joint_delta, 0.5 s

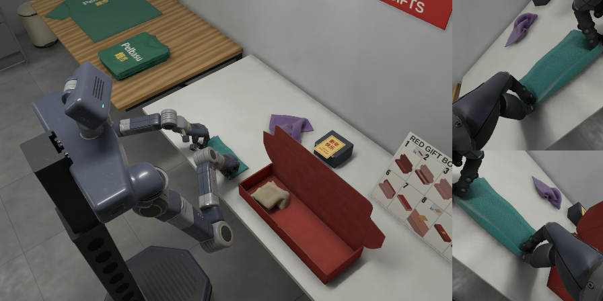R joints 29 35 -82 100 8 -78 49, 466 -20 29, 0 0 -100, 98 17 0, 1, tips 15 37 126, 24 52 126, 7 54 127, -10 43 56, -22 42 51. L joints 70 38 -96 108 22 -67 28, 467 174 30, 0 -1 -100, -98 17 -1, 1, tips 15 -35 125, 24 -49 125, 7 -52 126, -10 -43 56, -22 -41 51. Torso joints 582. Base. Camera -96 -964 1382, 35 57 -74, 81 -58 -7

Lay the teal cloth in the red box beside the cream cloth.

R500500500500500500500566t500468498i500537499m499534498r500498509l501498507 L500500500500500500500550t500521499i500470500m499473499r500502508l500501507 B500500500
